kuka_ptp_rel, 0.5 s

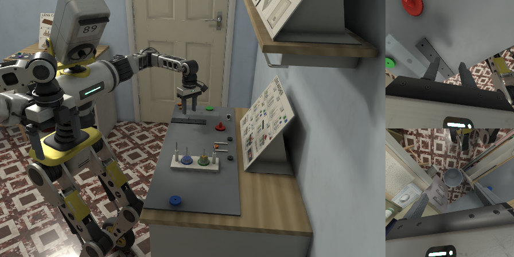R joints -3 115 36 124 -50 100 -133, 278 -292 1080, 0 0 -100, 0 100 0, 110. L joints 114 109 -112 126 -96 95 -4, 261 437 864, 0 -1 -100, -39 -92 0, 47. Torso joints 336. Base. Camera 922 -746 1539, -41 76 -50, 87 49 2

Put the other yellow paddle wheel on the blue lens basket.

L: PTP_REL {A1 -3.92, A2 18.32, A3 5.83, A4 -9.73, A5 -5.12, A6 -0.03, A7 -44.54}
